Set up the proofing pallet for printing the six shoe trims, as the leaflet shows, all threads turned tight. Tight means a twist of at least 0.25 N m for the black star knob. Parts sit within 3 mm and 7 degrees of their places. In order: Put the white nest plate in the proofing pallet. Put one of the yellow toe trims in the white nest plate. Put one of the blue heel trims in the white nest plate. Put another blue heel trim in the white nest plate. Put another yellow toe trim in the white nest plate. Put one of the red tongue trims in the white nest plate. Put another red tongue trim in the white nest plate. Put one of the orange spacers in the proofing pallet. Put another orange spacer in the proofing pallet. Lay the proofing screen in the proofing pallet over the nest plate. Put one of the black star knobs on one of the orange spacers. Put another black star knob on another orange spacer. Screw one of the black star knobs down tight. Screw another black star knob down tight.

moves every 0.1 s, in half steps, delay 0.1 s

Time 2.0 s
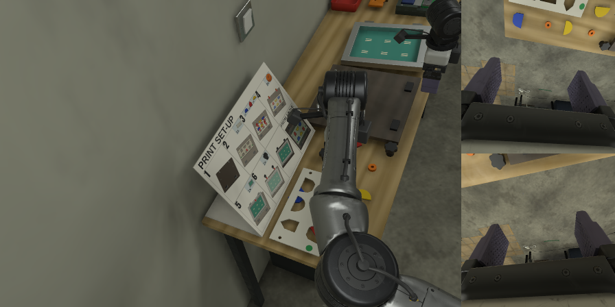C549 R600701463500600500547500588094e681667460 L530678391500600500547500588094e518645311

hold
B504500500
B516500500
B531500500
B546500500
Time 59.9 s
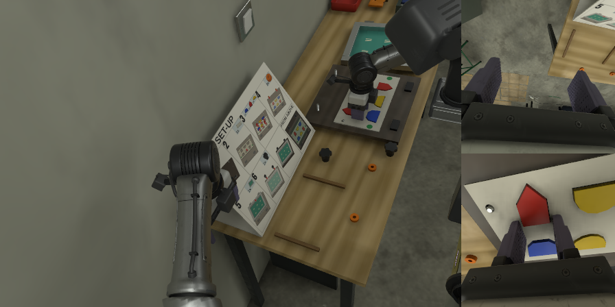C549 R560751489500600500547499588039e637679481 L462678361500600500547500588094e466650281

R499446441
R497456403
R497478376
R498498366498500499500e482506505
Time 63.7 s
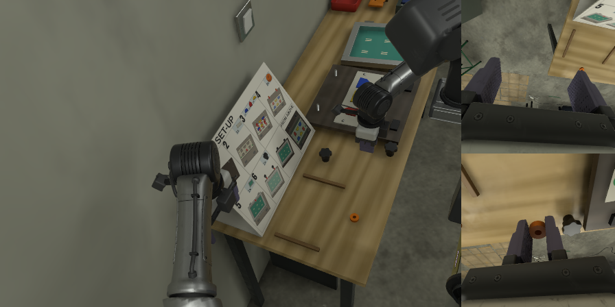C549 R555738447500600500547500588021e628682482 L462678361500600500547500588094e467650281

R441490614e478490504
R439498615
R438500617
R440502618
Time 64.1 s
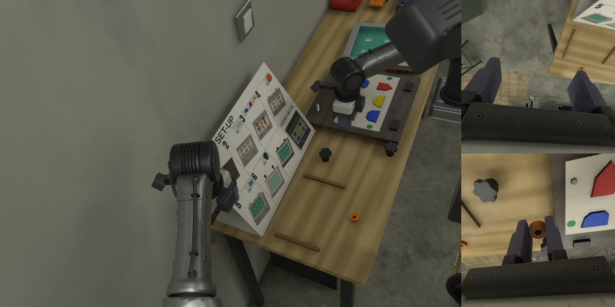C549 R544736470500600499547501588021e625680483 L462678361500600500547500588094e466650281

R440504616
R441508614
R448518597
R464534571
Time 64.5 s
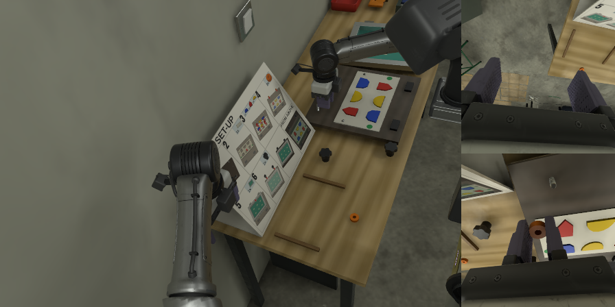C549 R532737493500600499547501588021e614682484 L462678361500600500547500588094e466650281

R479540542
R492536519
R499524504
R500512500
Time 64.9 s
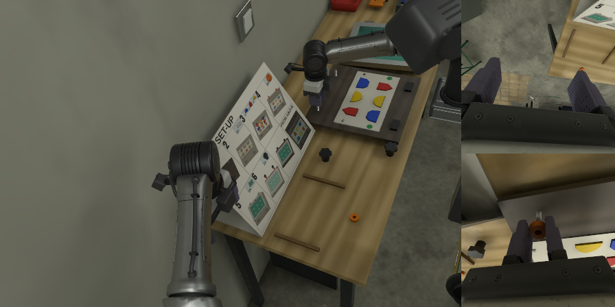C549 R528743501500600500547500588021e607685483 L462678361500600500547500588094e466650281

hold
hold
hold
R500502500
R499504502
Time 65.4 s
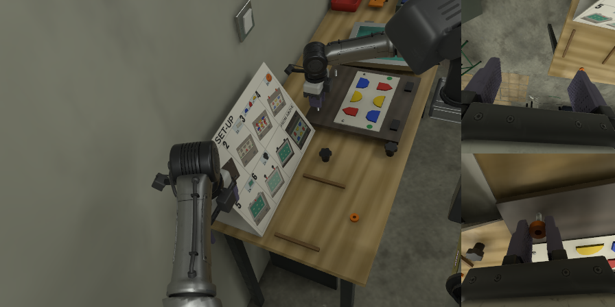C549 R528744501500600500547500588021e607686482 L462678361500600500547500588094e466650281

R499508502
R500510500e498496501
R502512501
R502512501
